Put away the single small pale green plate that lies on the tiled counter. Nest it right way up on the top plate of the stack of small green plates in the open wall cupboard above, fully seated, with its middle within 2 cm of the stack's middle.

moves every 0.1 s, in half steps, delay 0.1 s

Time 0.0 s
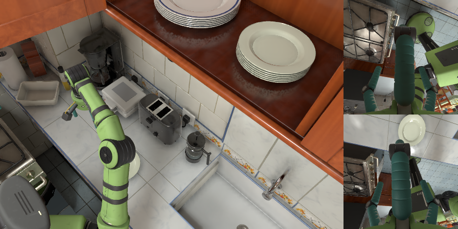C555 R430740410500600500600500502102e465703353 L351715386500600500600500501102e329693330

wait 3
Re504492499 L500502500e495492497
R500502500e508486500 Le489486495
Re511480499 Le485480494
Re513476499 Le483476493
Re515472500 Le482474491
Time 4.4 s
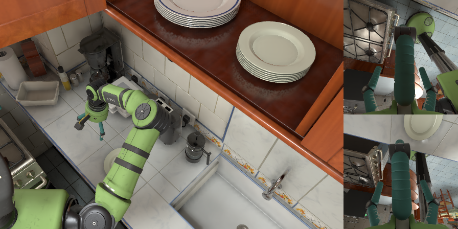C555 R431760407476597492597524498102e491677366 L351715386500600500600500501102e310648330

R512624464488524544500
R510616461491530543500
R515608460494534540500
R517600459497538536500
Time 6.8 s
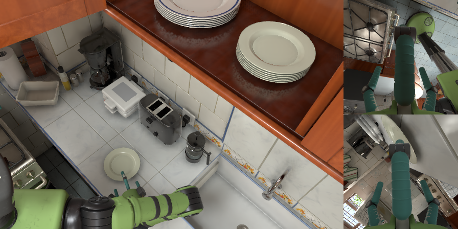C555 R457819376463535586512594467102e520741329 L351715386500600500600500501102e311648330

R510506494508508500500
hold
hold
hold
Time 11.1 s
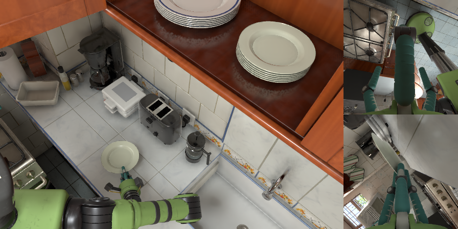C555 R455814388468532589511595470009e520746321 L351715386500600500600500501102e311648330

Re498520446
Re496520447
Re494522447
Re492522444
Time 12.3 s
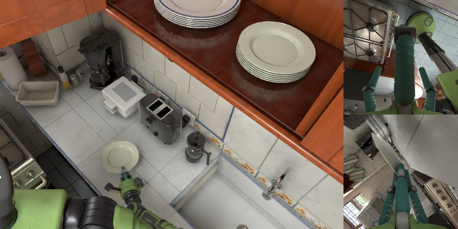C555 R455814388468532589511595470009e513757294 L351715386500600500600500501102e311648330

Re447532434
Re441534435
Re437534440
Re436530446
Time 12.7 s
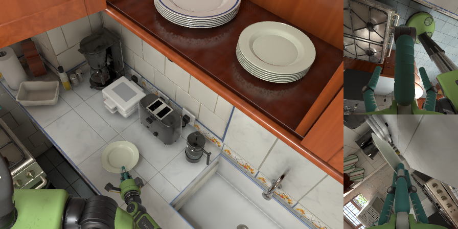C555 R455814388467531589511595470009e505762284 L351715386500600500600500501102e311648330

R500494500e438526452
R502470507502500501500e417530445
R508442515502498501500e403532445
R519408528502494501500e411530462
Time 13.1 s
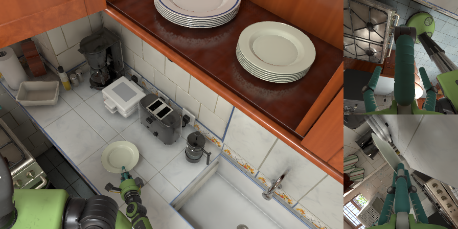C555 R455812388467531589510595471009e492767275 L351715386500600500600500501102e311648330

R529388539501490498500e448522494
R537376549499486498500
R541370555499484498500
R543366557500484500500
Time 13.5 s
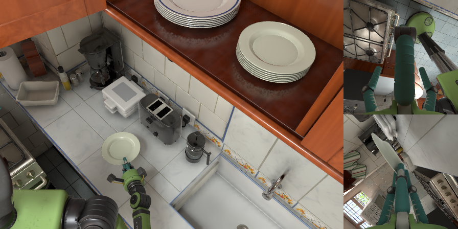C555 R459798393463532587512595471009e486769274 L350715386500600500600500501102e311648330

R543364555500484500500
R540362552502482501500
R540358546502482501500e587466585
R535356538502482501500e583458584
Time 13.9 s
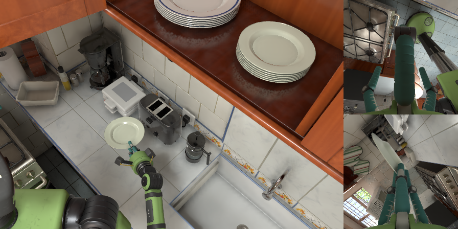C555 R466775403454533582516594471009e500766289 L351715386500600500600500501102e311648330

R535354532502484501500e578450579
R532352521502484501500e572444573
R530350510502486501500e567438566
R528348497504488501500e560436555
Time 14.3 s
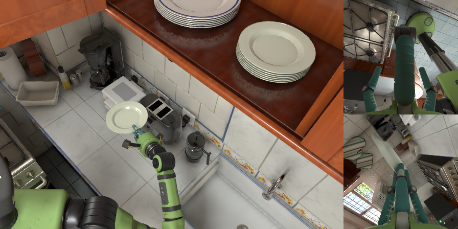C555 R472752408446533577519594472009e513758301 L351715386500600500600500501102e311648330

R523348485504490501500e552436545
R519348474503490503500
R516350465503492503500
R514354456e532446534
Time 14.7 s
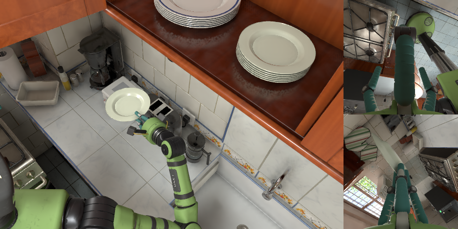C555 R476728406441533574520595474009e521748307 L351715386500600500600500501102e311648330

R514356448503498503500e530448529
R512360439503500503500
R510362432503504503500
R508366423505506503500
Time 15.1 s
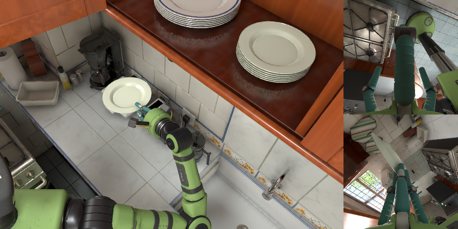C555 R478706398440532574520595475009e526739311 L351715386500600500600500501102e311648330

R508370417505510503500
R507376411503512503500
R508380407503516503500
R507384403503520503500
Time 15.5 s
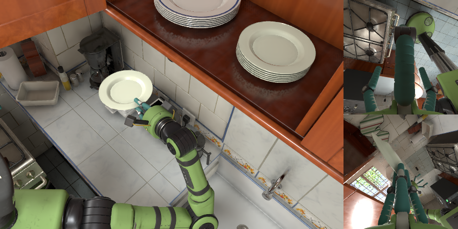C555 R479686385444530577517595476009e530728312 L351715386500600500600500501102e311648330

R506388398503524503500
R506392392504528501500
R507396388502532501500
R508398386502536501500
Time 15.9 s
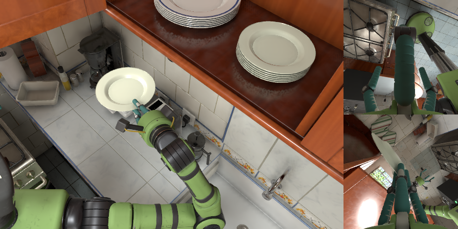C555 R480669369454529584514596474009e533714310 L351715386500600500600500501102e311648330

R506400386503538503500
R508398386505542503500
R508398386506544502500
R511394389508548502500
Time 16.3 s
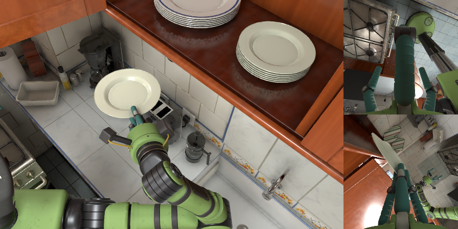C555 R482653351472529592508596473009e533694302 L351715386500600500600500501102e311648330

R513388398510550501500
R520376418514550502500
R530368442516548500500e445398425
R552368475519542499500e450424433
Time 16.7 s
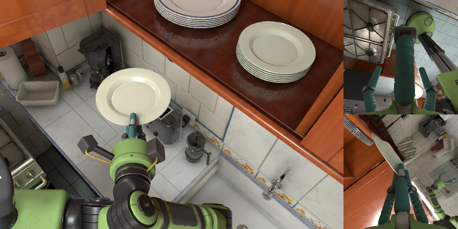C555 R484636336497524597501597476009e526675290 L351715386500600500600500501102e311648330

R576374504519536499500e459448445
R602392521515530498500e472470459
R622410531511526499500e481480476
R637428528504524499500e488482493
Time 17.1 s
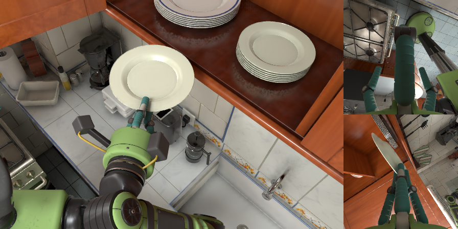C555 R495617335516517597498599483009e520668283 L350715386500600500600500501102e311648330

R644440526499522502500
R647452525495520503500
R647460525493520502500
R645470530491522504500
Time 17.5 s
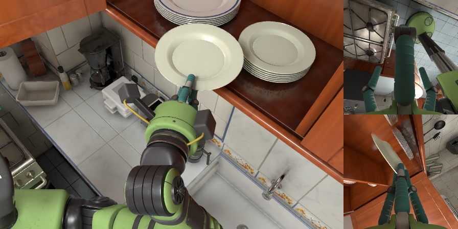C555 R517607340527518595495598482009e518664284 L351715386500600500600500501102e311648330

R645476537491522504500
R635484546491522504500
R620492555493522504500
R592500560495518503500
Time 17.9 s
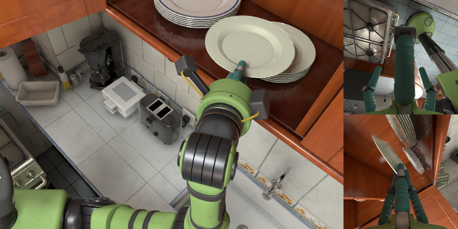C555 R540604345537524590490597478009e515658287 L351715386500600500600500501102e311648330

R565504559498516501500
R538504543
R518502526
hold
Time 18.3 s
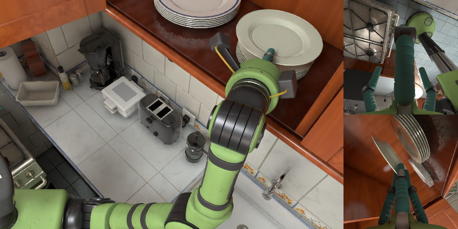C555 R551604354544527586487596476009e515657291 L351715386500600500600500501102e311648330

hold
hold
R498498499501500498500
R499500502
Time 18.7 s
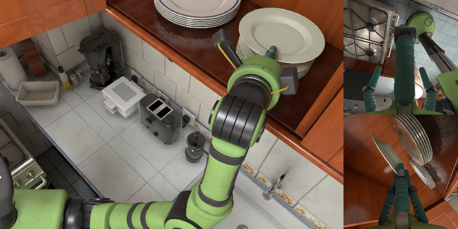C555 R551604354544527586487596477009e515657291 L351715386500600500600500501102e311648330

R504508509498500499500
R507522519496500501500e511508513
R509536521493500502500e519516513
R507544519491500504500e522524512
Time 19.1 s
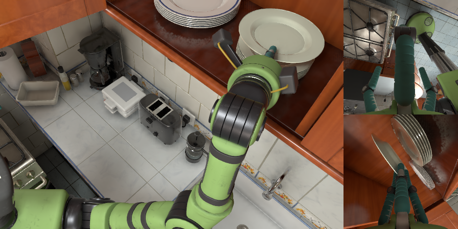C555 R552606356544528585487596475009e516658293 L350715386500600500600500501102e311648330

R505544512
R503542505495498503500
R502532501
R498524499
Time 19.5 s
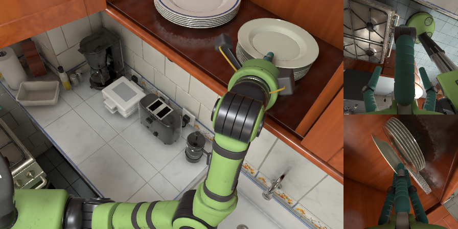C555 R553613358543533584485594471009e520662293 L351715386500600500600500501102e311648330

R498514499
R498508499498500499540
R500504500498500499540
R500502500498500499540
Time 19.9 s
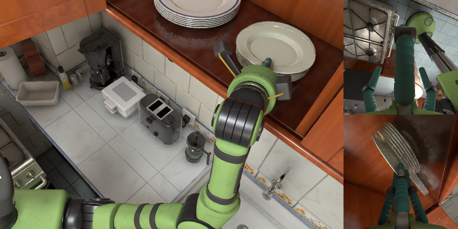C555 R553616358543533584485594470021e521664293 L351715386500600500600500501102e311648330

R500502500500500500540
R500502500500500500527
hold
R502498501500500500526
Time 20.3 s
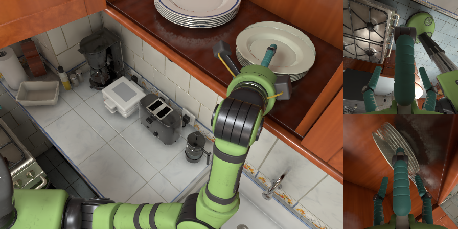C555 R552616358543534584485594470076e521664293 L351715386500600500600500501102e311648330

R500484500
R500468500
R499458502
R500456506498500499500
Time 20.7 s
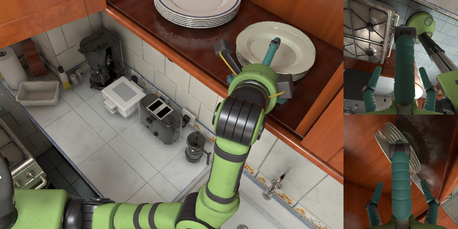C555 R553613358543534584485594469102e518660293 L351715386500600500600500501102e311648330

R503468513
R507482519
R512498524
R516506527
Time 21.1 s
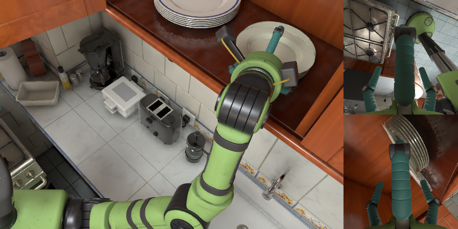C555 R553609359543535584485594469102e514655295 L350715386500600500600500501102e311648330

R516512525
R513514522
R509514519
R506510516
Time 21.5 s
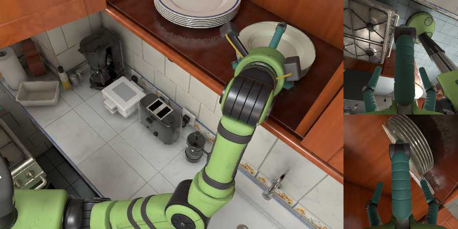C555 R556610364543535584485594469102e515656297 L351715386500600500600500501102e311648330

R503506511
R501504504
R496498491
R490494477
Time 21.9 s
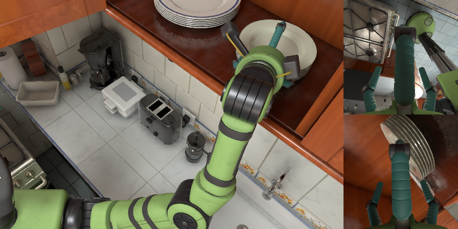C555 R556611365543534584485594469102e516657297 L350715386500600500600500501102e311648330

R477486453
R464480432
R455476413
R451478406
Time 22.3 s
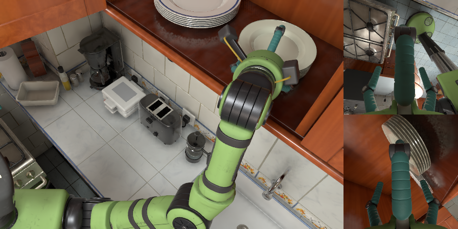C555 R553609358543534584485594469102e515656293 L351715386500600500600500501102e311648330

R457484414
R464490432e492498475
R478494459
R491498481
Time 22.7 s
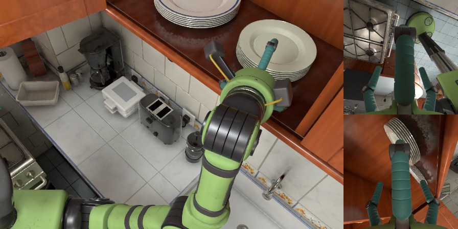C555 R546607345543534584486594469102e513656288 L350715386500600500600500501102e311648330

hold
hold
hold
hold
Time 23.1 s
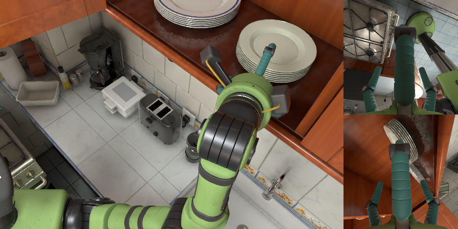C555 R545606344543534584485594469102e513656288 L351715386500600500600500501102e311648330

hold
hold
hold
hold
hold
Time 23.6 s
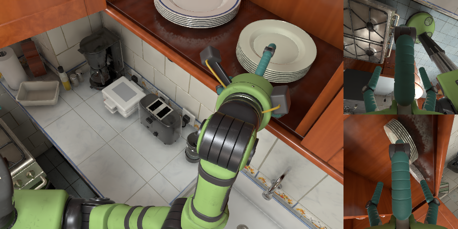C555 R545606344543534584485594469102e513656288 L351715386500600500600500501102e311648330

hold
hold
hold
hold
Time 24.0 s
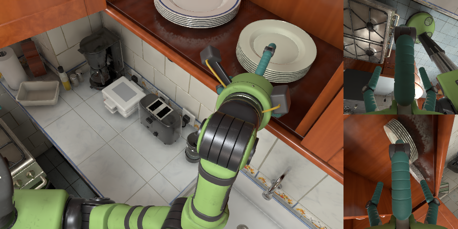C555 R545606344543534584485594469102e513656288 L351715386500600500600500501102e311648330

hold
hold
hold
hold
